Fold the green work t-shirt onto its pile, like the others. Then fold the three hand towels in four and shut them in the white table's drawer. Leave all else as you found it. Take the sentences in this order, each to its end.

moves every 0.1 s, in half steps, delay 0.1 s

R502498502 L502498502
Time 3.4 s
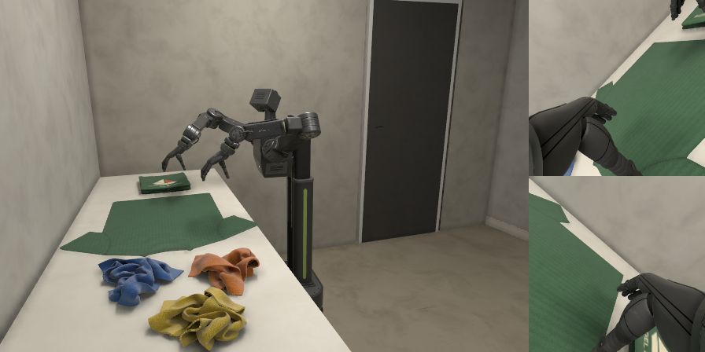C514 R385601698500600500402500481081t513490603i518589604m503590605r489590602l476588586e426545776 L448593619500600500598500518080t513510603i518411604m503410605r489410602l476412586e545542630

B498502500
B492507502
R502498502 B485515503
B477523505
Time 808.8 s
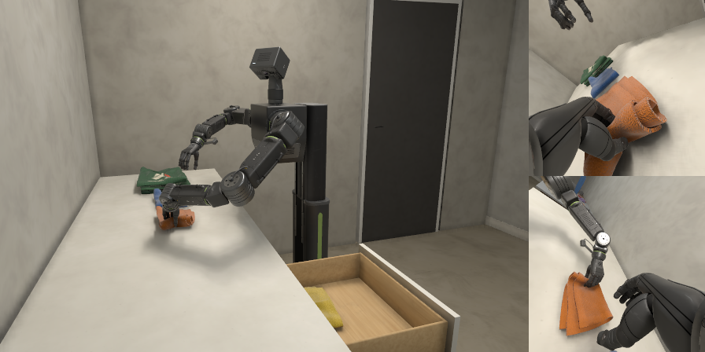C514 R413592663490598481457479412053t513507605i518572605m503573605r490573602l476575592e457540759 L405639608495599515528516405007t514469603i517448605m504450604r489452602l477452592e476585547

Li499522490r501502500l500501500
Lt504465478m500510496
Li499522490r500503500
Lm500510496
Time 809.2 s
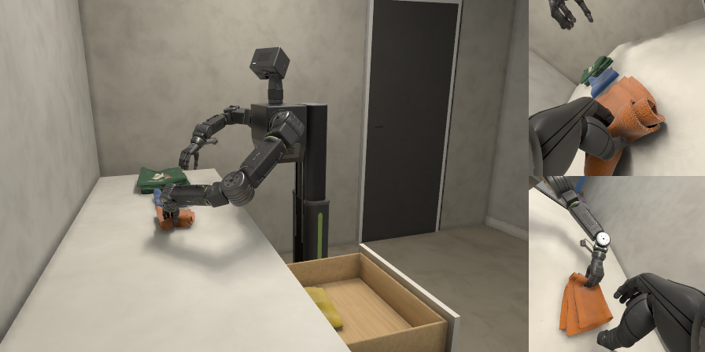C514 R413592663490598481457479412053t513507605i518572605m503573605r490573602l476575592e457540759 L405639608495599515528516405006t513468603i516448605m504450604r489452603l477452592e476585547

hold
Lt505465478m500511496
L502502500i500523490l500501500
L500496500
L500488502t505464477r501503499
L499476504
L499462506498500498500m501511495l500501500
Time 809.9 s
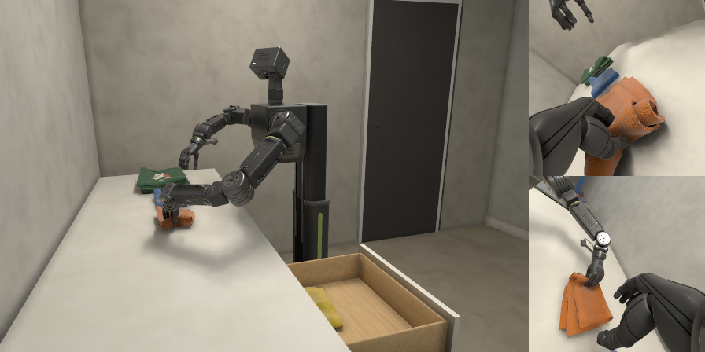C514 R413592663491598481457479412053t513507605i518572605m503573605r490573602l476575592e457540759 L405638608495599515528516405006t513468603i516449605m503451605r489453603l477453592e476585547

L498446511
L498436513t505464477
L498428513
L500426512
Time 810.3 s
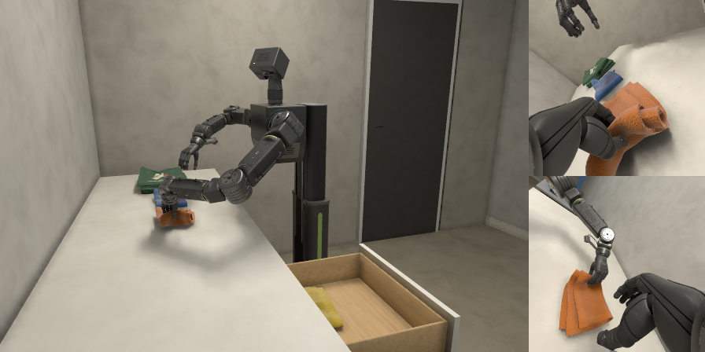C514 R413592663491598481457479412053t513507605i518572605m503573605r490573602l476575592e457540759 L404631610496599514528514405005t514468603i516449605m504452604r489453603l477454592e475582546

L502424512i500523489r500503499
L502422512
L504424509
L505426507e486466489
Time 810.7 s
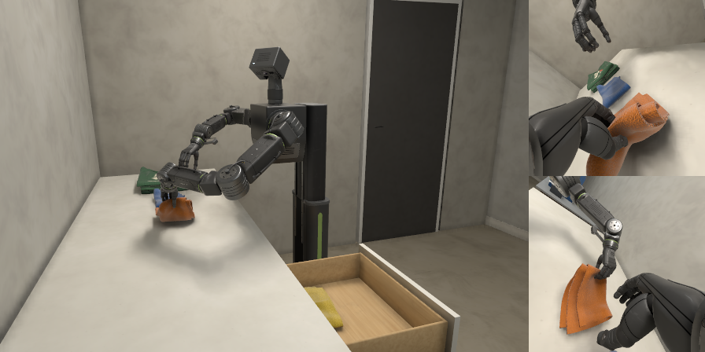C514 R413592663491598481457479412053t513507605i518572605m503573605r490573602l476575592e457540759 L404618612496599514528514405005t514468603i517449605m504452604r489453603l477454592e473578544

L507430505
L508434500
L511438492
L515440483
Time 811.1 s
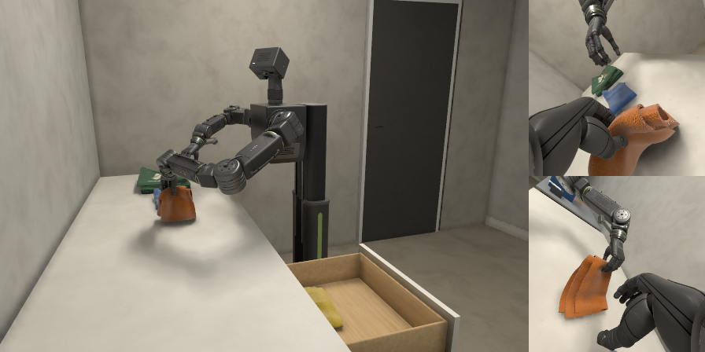C514 R413592663491598481457479412053t513507605i518572605m503573605r490573602l476575592e457540759 L404606613496599514528514405005t514468603i517449605m505452604r489454603l477454592e471573542

L517442472502498500500
L522444465
L524446455502500500500
L526450446502500500500
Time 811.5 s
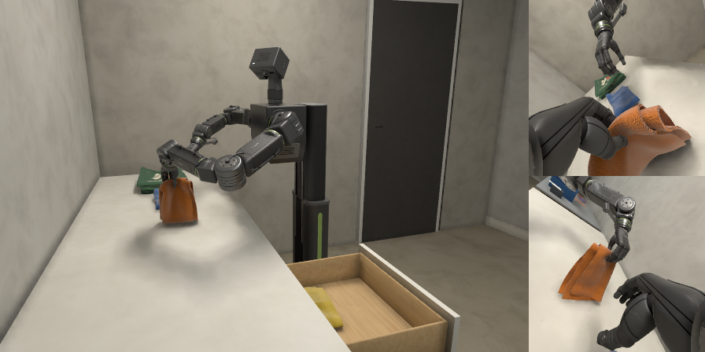C514 R413592663491598481457479412053t513507605i518572605m503573605r490573602l476575592e457540759 L407597609496599514529515405005t514468603i517449605m505451604r489454603l477454592e472569538

L529454439
L530456435502500502500
L531462437
L527468442
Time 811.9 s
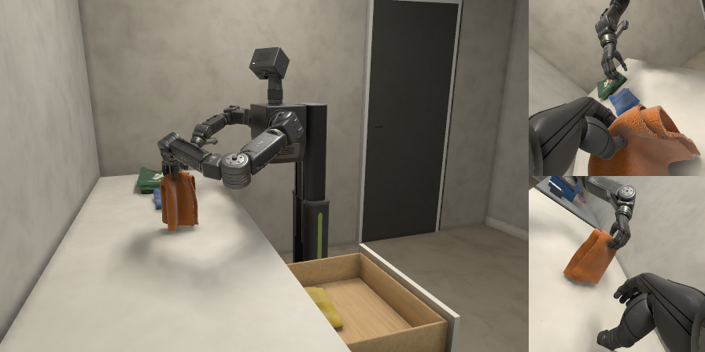C514 R413592663491598481457479412053t513507605i518572605m503573605r490573602l476575592e457540759 L411589600495599515529516406005t514468603i517449605m505451604r489453603l477454592e478566532

L523476453502500500500
L518482464
L512490479
hold
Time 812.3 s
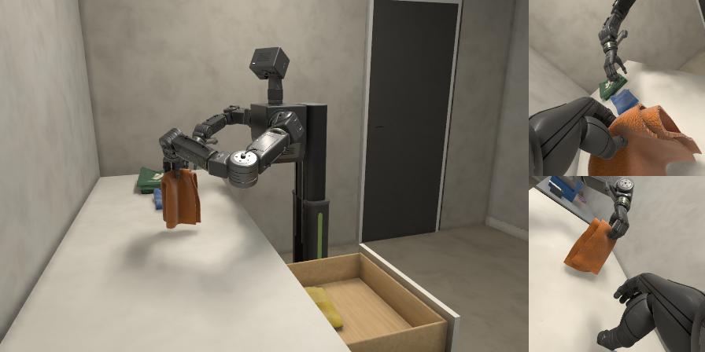C514 R413592663491598481457479412053t513507605i518572605m503573605r490573602l476575592e457540759 L415584592495598517529517406005t514468603i517449605m505451604r489453603l477454592e484564527

hold
hold
L502498500
hold
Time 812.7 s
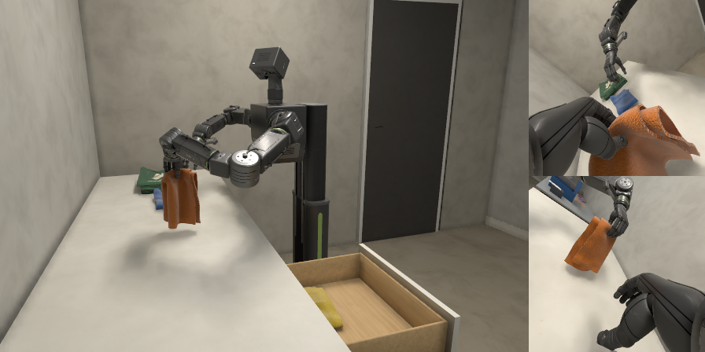C514 R413592663491598481457479412053t513507605i518572605m503573605r490573602l476575592e457540759 L415584590495598517529517406005t514468603i517449605m505451604r489453603l477454592e484563526

hold
hold
hold
hold
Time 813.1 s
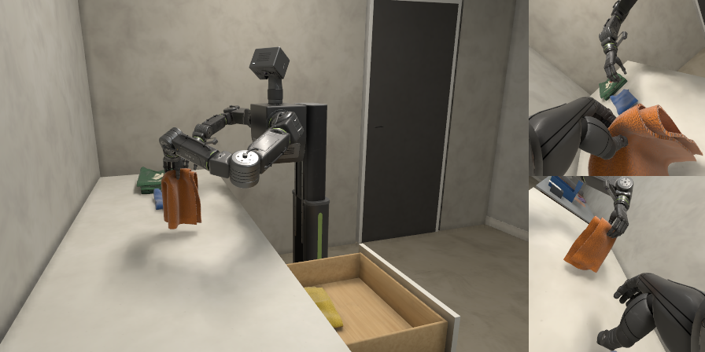C514 R413592663491598481457479412053t513507605i518572605m503573605r490573602l476575592e457540759 L415584590495599517529517406005t514468603i517449605m505451604r489453603l477454592e484563526

hold
hold
hold
hold
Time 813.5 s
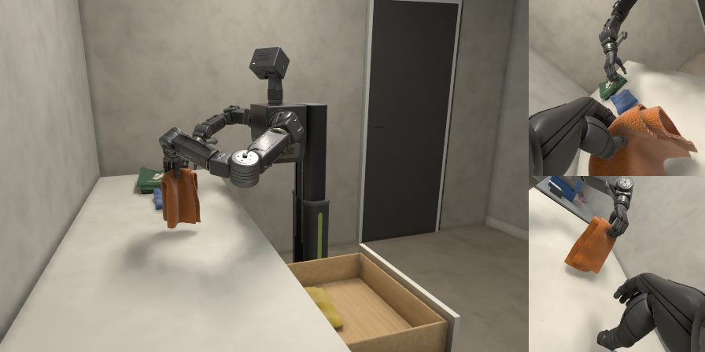C514 R413592663491598481457479412053t513507605i518572605m503573605r490573602l476575592e457540759 L415584590495599517529517406005t514468603i517449605m505451604r489453603l477454592e484563526

hold
hold
hold
hold
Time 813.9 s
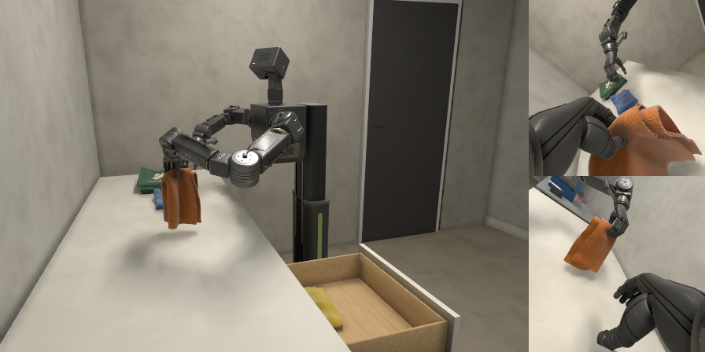C514 R413592663491598481457479412053t513507605i518572605m503573605r490573602l476575592e457540759 L415584590495599517529517406005t514468603i517449605m505451604r489453603l477454592e484563526

hold
hold
hold
hold
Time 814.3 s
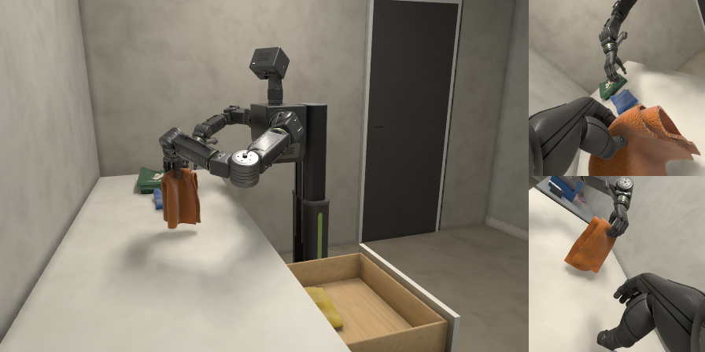C514 R413592663491598481457479412053t513507605i518572605m503573605r490573602l476575592e457540759 L415584590495599517529517406005t514468603i517449605m505451604r489453603l477454592e484563526

hold
hold
hold
hold
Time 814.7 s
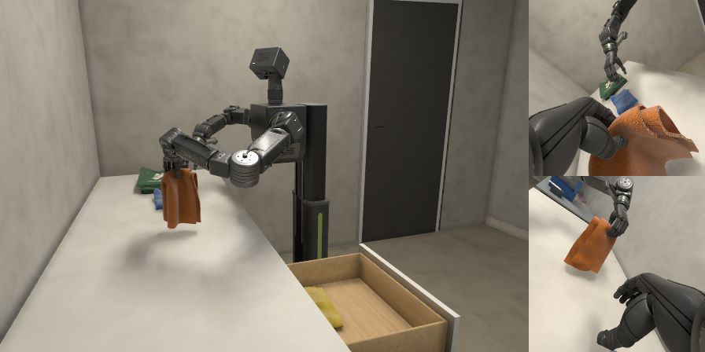C514 R413592663491598481457479412053t513507605i518572605m503573605r490573602l476575592e457540759 L415584590495599517529517406005t514468603i517449605m505451604r489453603l477454592e484563526

hold
hold
hold
hold
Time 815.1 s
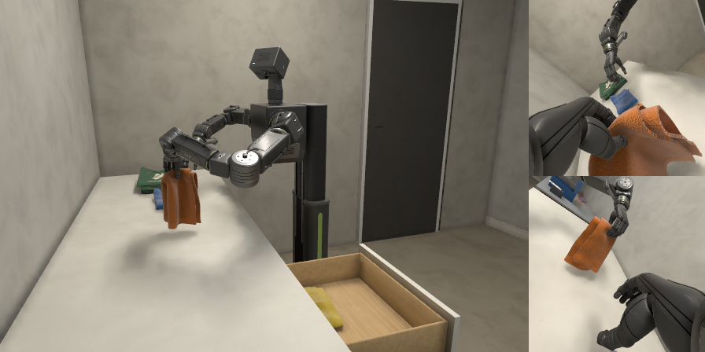C514 R413592663491598481457479412053t513507605i518572605m503573605r490573602l476575592e457540759 L415584590495599517529517406005t514468603i517449605m505451604r489453603l477454592e484563526

hold
hold
hold
hold
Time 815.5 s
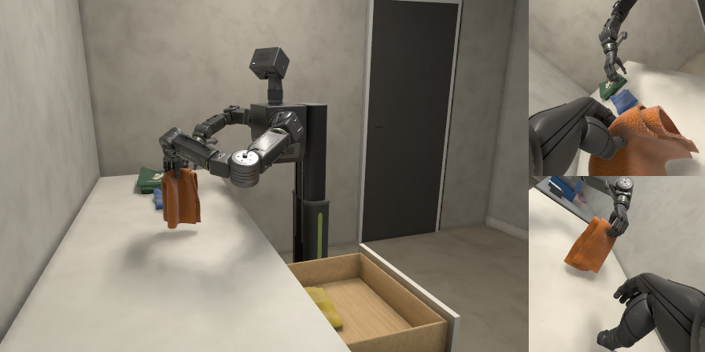C514 R413592663491598481457479412053t513507605i518572605m503573605r490573602l476575592e457540759 L415584590495599517529517406005t514468603i517449605m505451604r489453603l477454592e484563526

hold
hold
hold
hold
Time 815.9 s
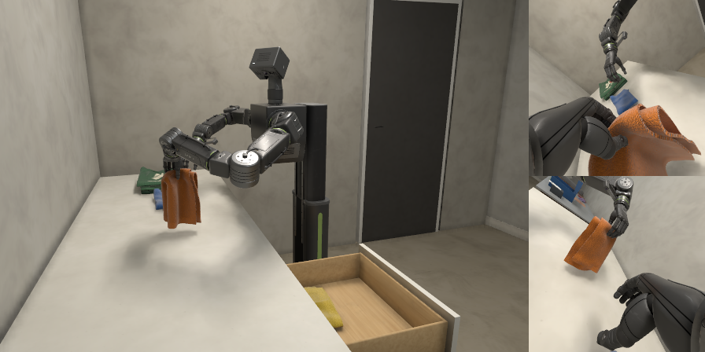C514 R413592663491598481457479412053t513507605i518572605m503573605r490573602l476575592e457540759 L415584590495599517529517406005t514468603i517449605m505451604r489453603l477454592e484563526

hold
hold
hold
hold
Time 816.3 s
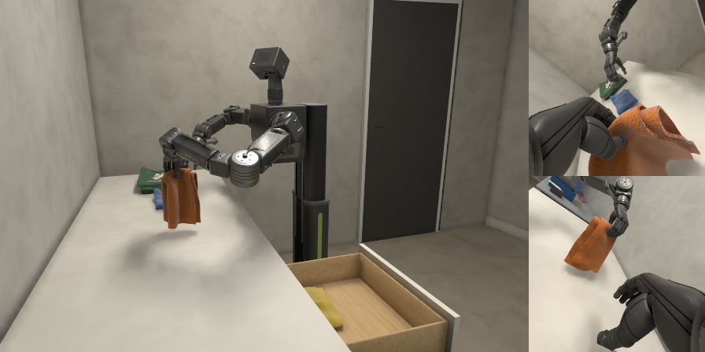C514 R413592663491598481457479412053t513507605i518572605m503573605r490573602l476575592e457540759 L415584590495599517529517406005t514468603i517449605m505451604r489453603l477454592e484563526

hold
hold
hold
hold
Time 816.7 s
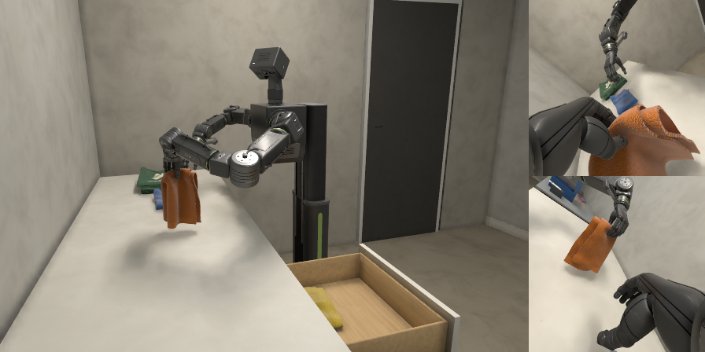C514 R413592663491598481457479412053t513507605i518572605m503573605r490573602l476575592e457540759 L415584590495599517529517406005t514468603i517449605m505451604r489453603l477454592e484563526

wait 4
B497502500
B492507502
B486513503
B479518504
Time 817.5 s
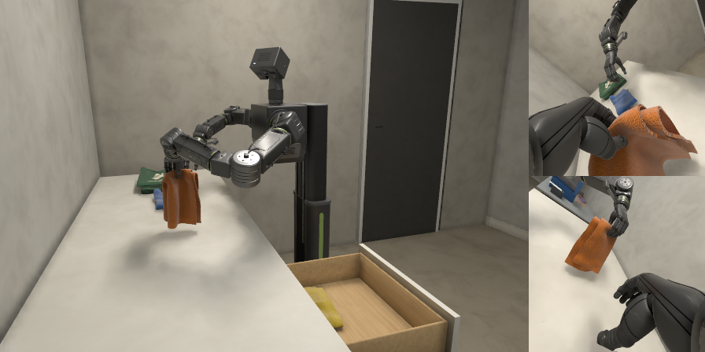C514 R415592662491598481457479412053t513507605i518572605m503573605r490573602l476575592e459540758 L417584589495599516529517406005t514468603i517449605m505451604r489453603l477454592e486563525

B473523505
B467529507
B462533508
B458537509
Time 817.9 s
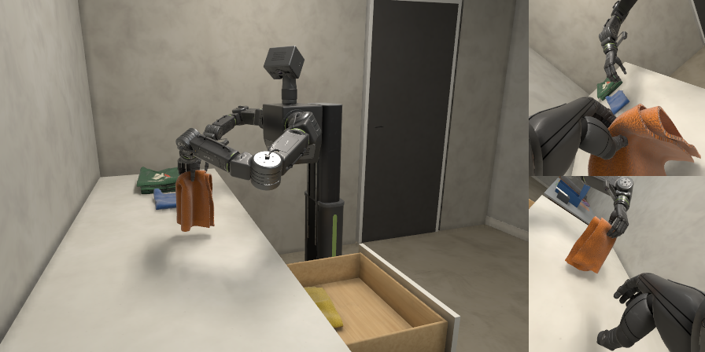C514 R430592653491598481459479411053t513507605i518572605m503573605r490573602l476575592e470540751 L433584580495599516531517406005t514468603i517449605m505451604r489453603l477454592e502563519

B454540509
B451543510
B448545510
B446546511
